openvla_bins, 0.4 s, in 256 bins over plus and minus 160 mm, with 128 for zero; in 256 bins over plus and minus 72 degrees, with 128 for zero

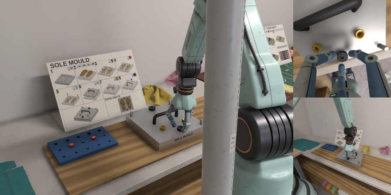R 138 111 1105, -4 89 46, 97 15 -20, 38, tips 0 -27 146, 25 13 147, -24 12 146. Base. Camera 657, 3 -90 -44

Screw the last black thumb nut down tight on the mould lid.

130 97 111 128 128 128 109 128 119 129 135 133 128 120 133 128 128 128 128
